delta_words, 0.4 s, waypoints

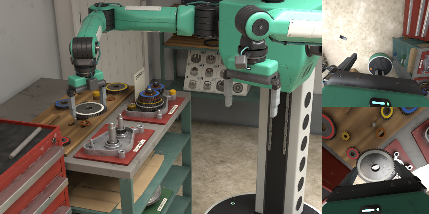R -265 714 1639, -1 100 1, 76 1 66, 108. L 202 530 1197, 0 100 0, -81 0 58, 110. Base. Camera 836, -1 40 92, 100 3 0

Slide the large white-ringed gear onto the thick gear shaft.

R right 76 up 6 near 61 ccw 1 close 10 L right 1 tipaway 0 B500500500
